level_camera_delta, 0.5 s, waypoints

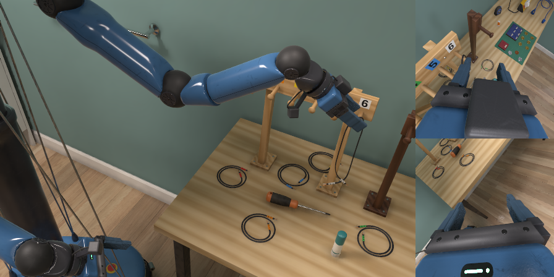R -191 890 539, 75 60 29, 26 14 -96, 94. L 359 625 780, 76 64 -4, -5 0 -100, 60. Base. Camera 1838, 0 67 75, 100 0 0

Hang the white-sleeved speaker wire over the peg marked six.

L468490456500500500500 B500500500
